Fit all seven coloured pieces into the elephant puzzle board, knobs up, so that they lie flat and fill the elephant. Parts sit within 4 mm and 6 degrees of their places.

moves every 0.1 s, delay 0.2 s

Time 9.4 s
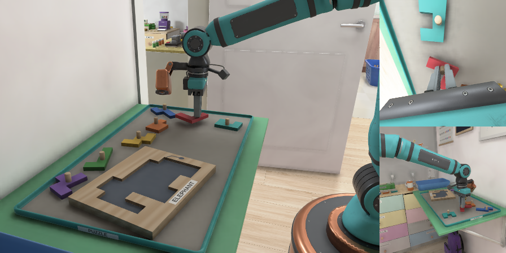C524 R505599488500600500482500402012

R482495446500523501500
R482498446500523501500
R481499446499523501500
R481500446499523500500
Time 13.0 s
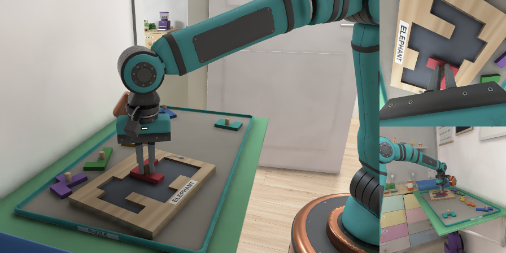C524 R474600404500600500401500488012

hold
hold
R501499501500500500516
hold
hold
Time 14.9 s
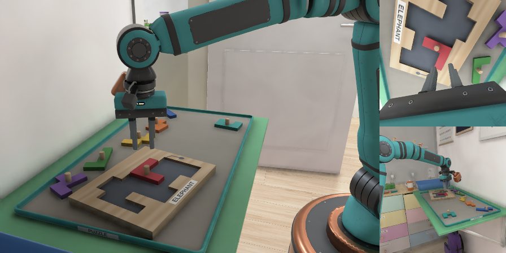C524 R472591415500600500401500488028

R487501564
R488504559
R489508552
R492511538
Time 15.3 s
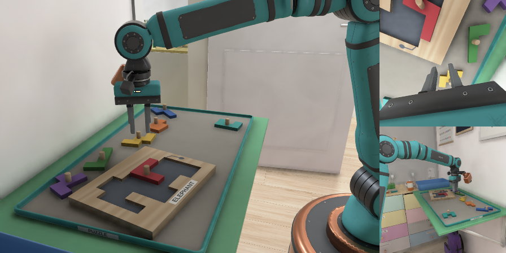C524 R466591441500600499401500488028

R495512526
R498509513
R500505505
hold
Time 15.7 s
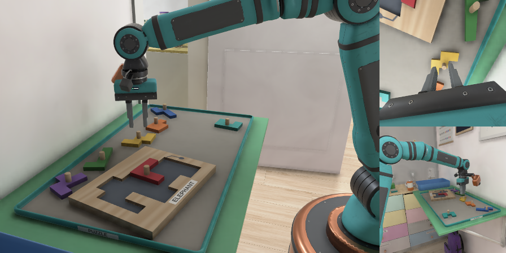C524 R463594456500600499401500488028

R501500500
hold
hold
hold
hold
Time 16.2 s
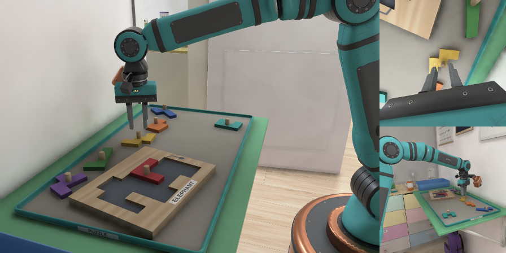C524 R462597458500600500401500488028

R501498499
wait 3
R500504500
R500509500
R500514500
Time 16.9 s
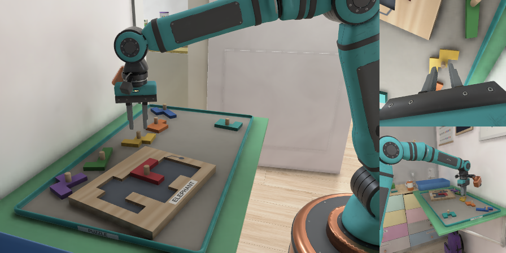C524 R462597458500600500401500488028

R501515500
R501512500
R501508500
R501503500
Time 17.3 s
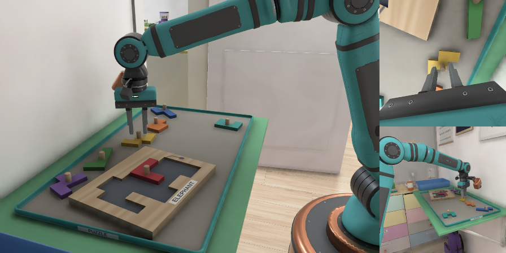C524 R462601458500600500401500488028

hold
hold
R501498500500500500473
hold
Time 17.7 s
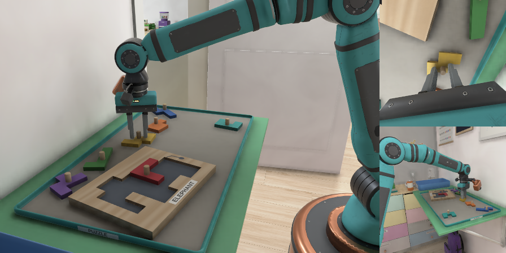C524 R462604458500600500401500488028

hold
hold
hold
hold
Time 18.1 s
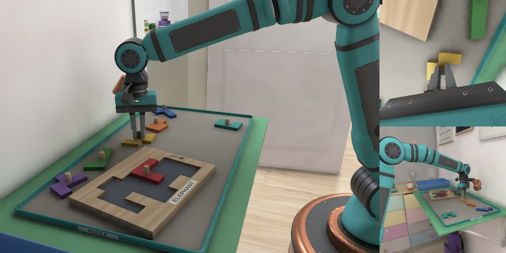C524 R462604458500600500401500488012

R501493498500498501500
R501485496500494501500
R501474491500488501500
R501466487500483500500
R501462484500479500500
R501462483500478500500
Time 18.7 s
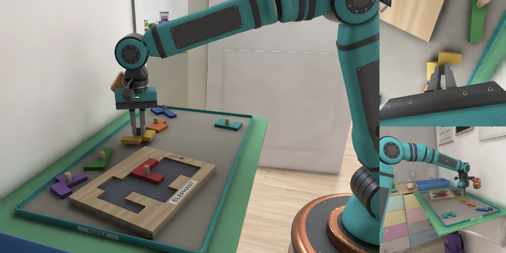C524 R462599456499600500402499482011

R501467483500477500500
R501475482500477500500
R501485482500477500500
R501493483500478500500
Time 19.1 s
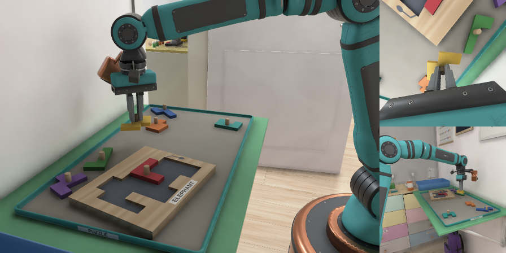C524 R462586450500600500410500456011

R501497483500478500500
R501499483499477500500
R501499483499477500500
R501499483499477500500
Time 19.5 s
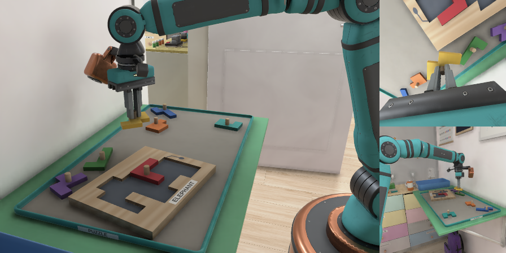C524 R462583444500600500427500432011

R501498483500477501500
R501498483500477501500
R501499483500478501500
R501499483500478500500
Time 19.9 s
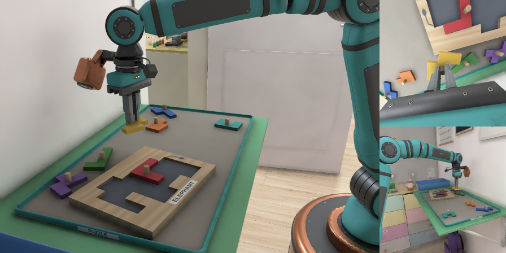C524 R462583437500600500450499413011

R501499483500477500500
R501498483499477500500
R501498483499477500500
R501499483499478500500
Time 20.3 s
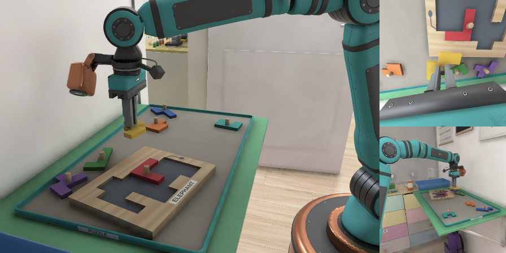C524 R462583432499600500473500404011

R501499483500477501500
R501499483500477501500
R501498484500477501500
R501499484500478500500
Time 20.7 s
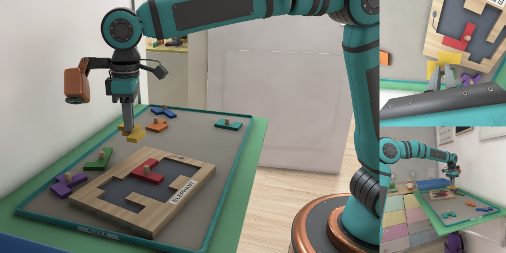C524 R462583424499600499506499400011

R501499483500478500500
R502499483500477500500
R502498483500477500500
R502498484500477500500
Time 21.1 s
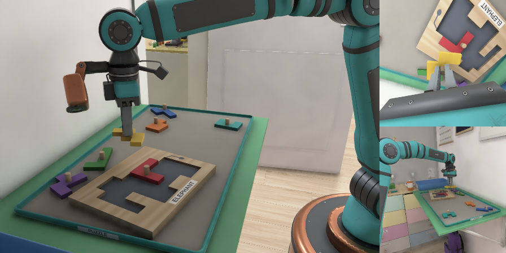C524 R462583419499600499531500405011

R501498483500478500500
R501498483499478501500
R501498483499477501500
R501498484500477501500
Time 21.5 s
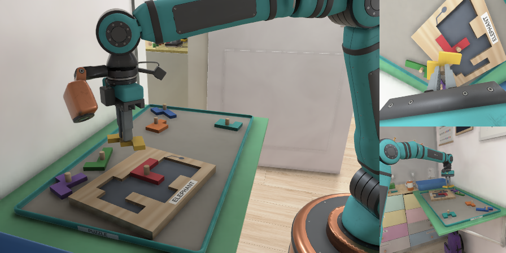C524 R462583412499600499560500420011

R501499484500477500500
R501500484500477500500
R501504483500477500500
R501509483500478501500
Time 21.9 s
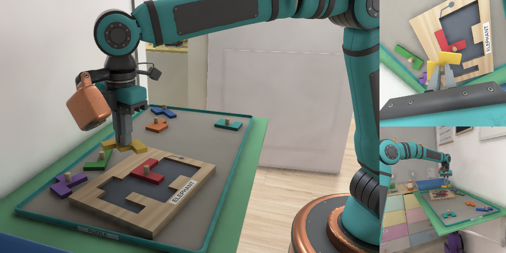C524 R462583405498600499581500441011

R501517483500478501500
R501523486500480500500
R501525490500485500500
R501522494500491500500
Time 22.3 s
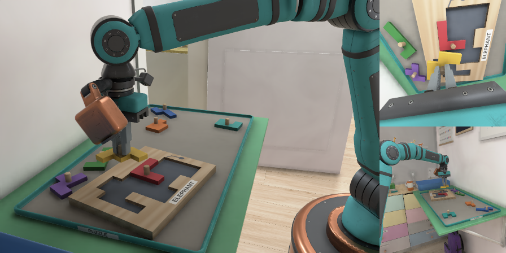C524 R462586399498600498594501467011

R501515497
R501507499500498500500
R501502500
hold
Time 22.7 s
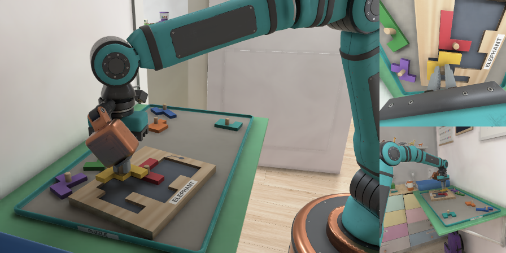C524 R462595396499600498598501481011

R501499501
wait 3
R501498501
R501498502
hold
hold
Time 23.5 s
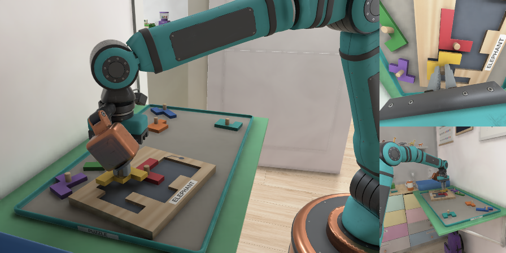C524 R462596396499600498598501481011

hold
R501501501
R501504501
R501507501
R501507501
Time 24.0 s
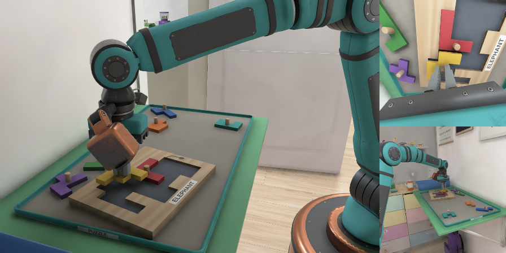C524 R462596396499600498598501481011

R501505502
hold
R501500502
R501501501501500500500
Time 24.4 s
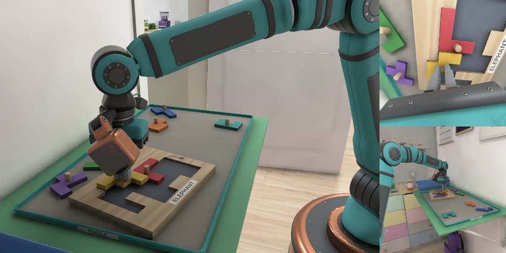C524 R462599396499600499598501481011

R501501502502500499500
R500502502
R500501501
R500501501
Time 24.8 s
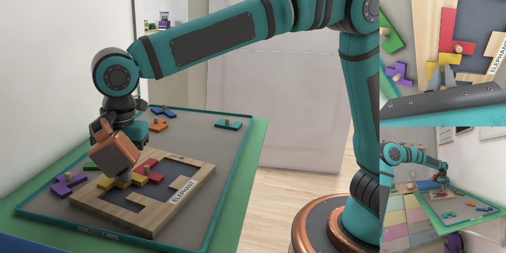C524 R462600396499600499598501482012

hold
hold
R501499501501500500516
hold
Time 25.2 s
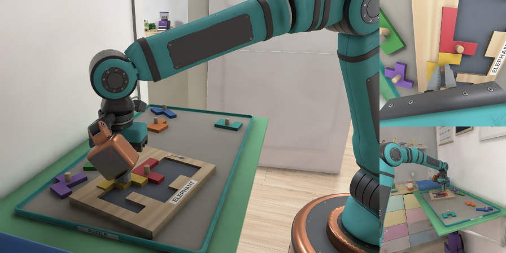C524 R462601397500600500598500481011

hold
hold
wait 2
R501493501
R501488501
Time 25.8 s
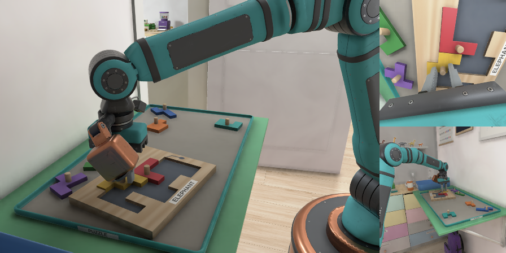C524 R462601397500600501598500481028

R501480501
R499477501
R491477502
R480481504
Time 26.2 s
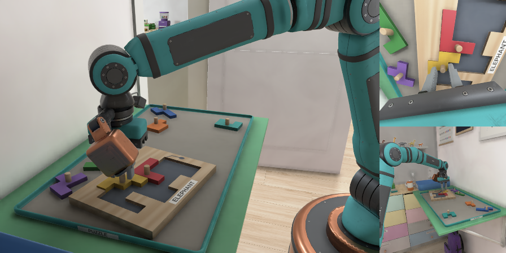C524 R462598397500600501598500482028

R464490506499500500500
R451497508
R443505510
R443509510
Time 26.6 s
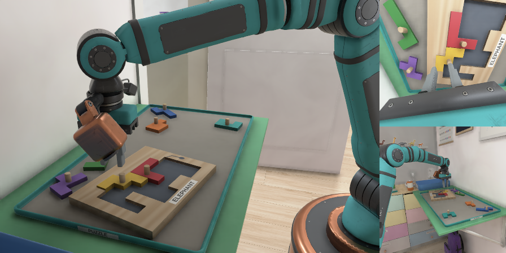C524 R455591398500600501598500482028

R454511508
R467511506
R483508504
R493505502
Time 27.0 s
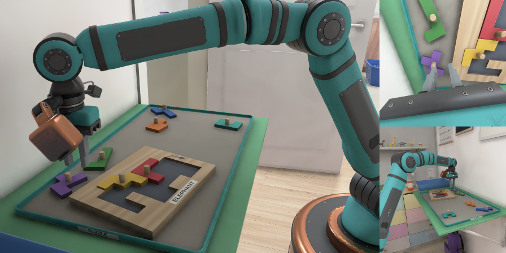C524 R435594401501600500598499482028

hold
hold
R501499500
hold
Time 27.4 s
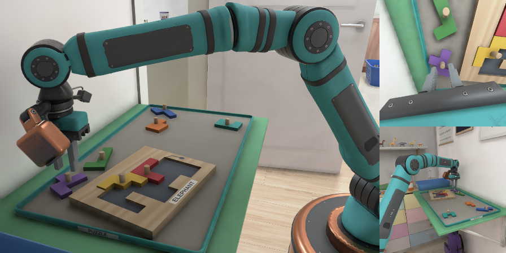C524 R430597402500600500598500482028

hold
R501503500
R501508500
R501513500
R501515501
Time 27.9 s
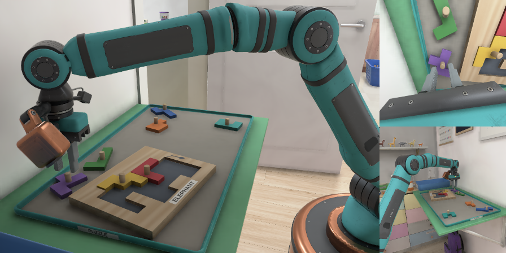C524 R430598401500600500598500482028

R501512501
R501508501
hold
hold
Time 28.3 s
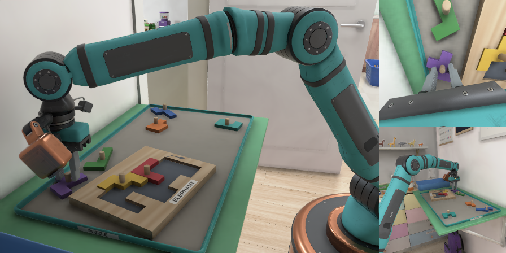C524 R430603401500600500598500482028

hold
R501498501500500500473
hold
hold
hold
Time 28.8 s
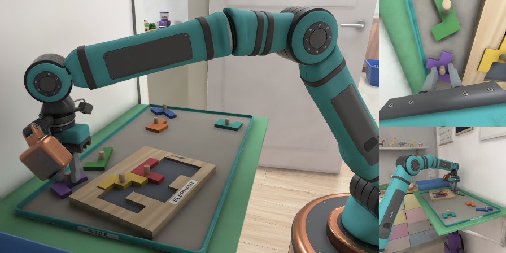C524 R430604401500600500598500482017

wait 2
R502493500500501501500
R504486500500503501500
R510475498500508500500
R516468497500513500500
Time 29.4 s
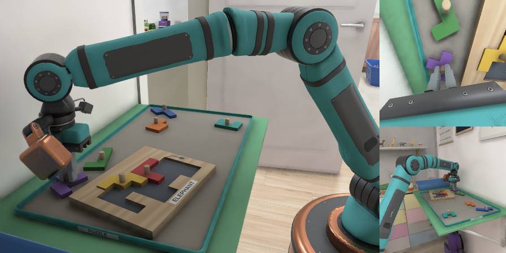C524 R430603401500600500598500481012

R521464495500518500500
R525466495499521500500
R526474494499522500500
R527483494499523500500
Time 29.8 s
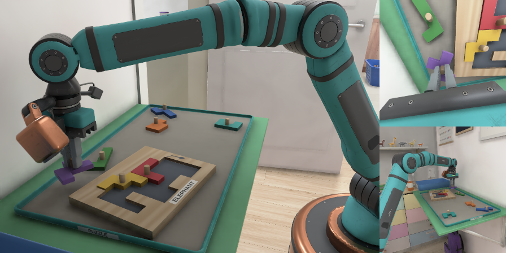C524 R436592400500600501593500464012

R527492493500523500500
R527496494500523500500
R526498494500522500500
R526498494500523500500
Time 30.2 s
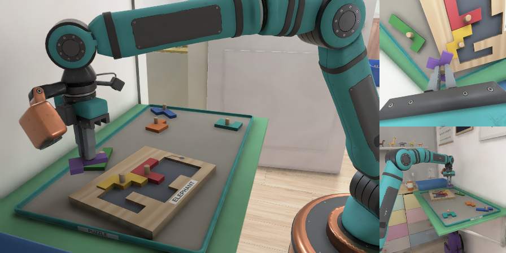C524 R444587397500600500581500442012

R527498494500523500500
R527498494500523500500
R527498494500522500500
R526498493500522500500
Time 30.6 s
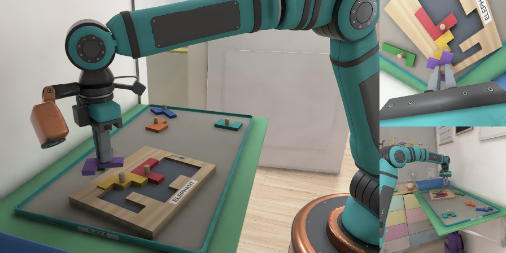C524 R455587395500600500558500418012

R527499494500523500500
R527499494499523500500
R526501494499522500500
R524503494500520500500
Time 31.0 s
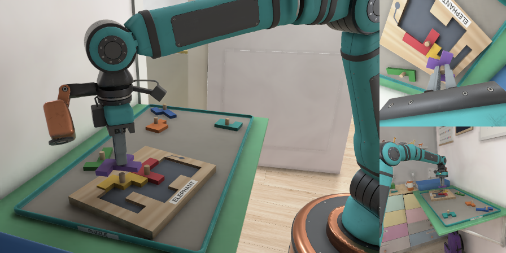C524 R464587392500600501532500405012

R519510495500516500500
R514515497500512500500
R509519499500507500500
R504517500
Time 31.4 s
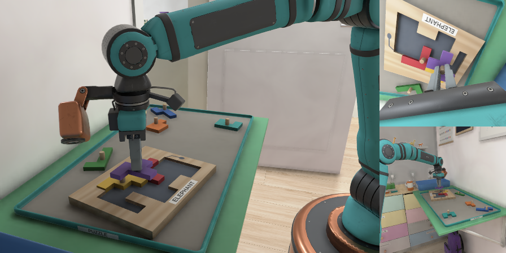C524 R472590390500600500509500400012

R502513501
R501507501
R501502501
hold
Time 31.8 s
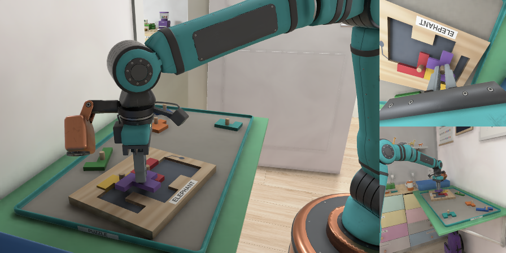C524 R473596389500600500504500400012

hold
R501501501
R501503501
R501505500
R501505500
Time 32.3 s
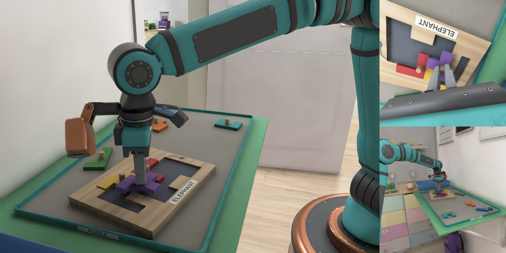C524 R473597389500600500504500400012

R501503501
R500501502
R500500502
R501500502
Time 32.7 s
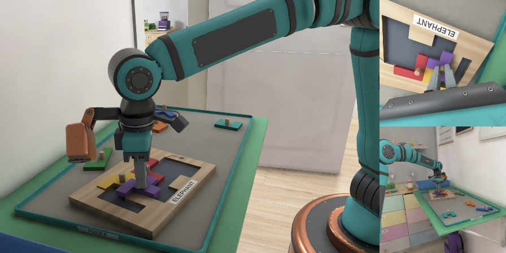C524 R474599389500600500504500400012

R501501501
R501502501
R501503501
R501502501
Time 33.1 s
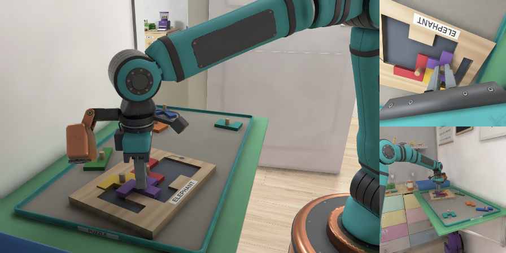C524 R473600390500600500504500400012

hold
hold
R501499501500501500515
hold
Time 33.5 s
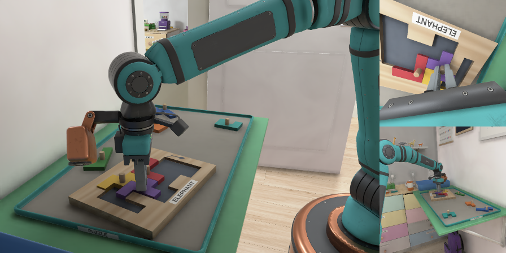C524 R473601390500600500504500400012

hold
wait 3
R501493500
R501486501
R503476503
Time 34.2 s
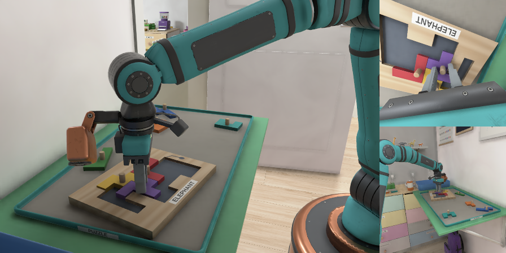C524 R473601390500600500503500400027

R505470508
R511468518
R518472529
R525480542
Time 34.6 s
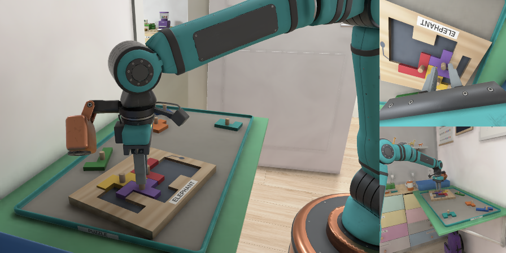C524 R474596390500600500503500400027

R531488550
R533495556
R535497557
R535498558
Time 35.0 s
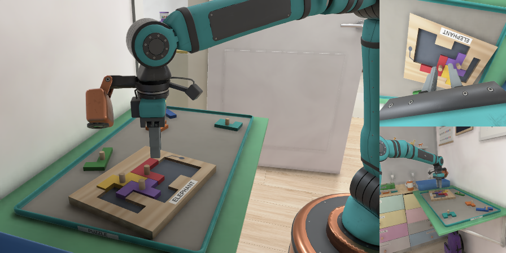C524 R482587404500600500503500400027

R535498558
R535499558
R535499558
R535499557
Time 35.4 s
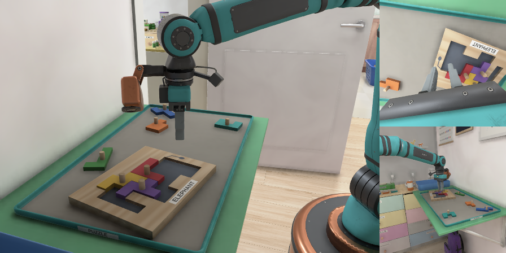C524 R494586425500600500503500400027

R535499557
R535499557
R534499557
R534502558
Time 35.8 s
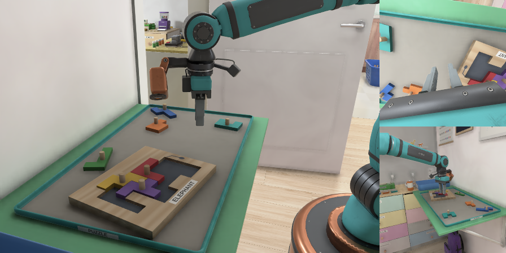C524 R507586445500600500503500400027

R534506557
R533512554
R530518549
R523521539
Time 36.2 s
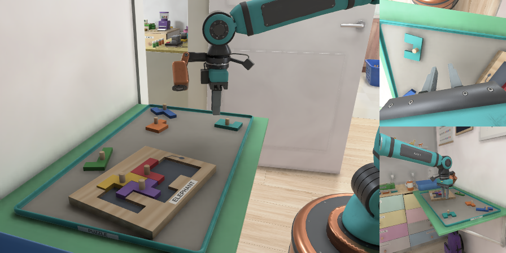C524 R518587464500600499503499400027

R516520527
R509514514
R504508506
hold
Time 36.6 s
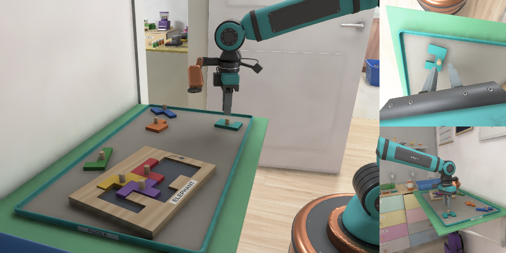C524 R528594480500600499503499400027

hold
hold
R501499500
hold
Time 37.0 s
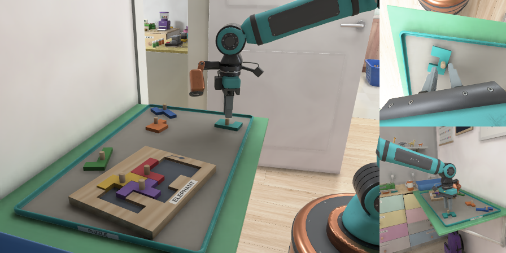C524 R529597483500600500503500400027

R501500500
R501500499
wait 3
R501504499
R500508499
R500514499
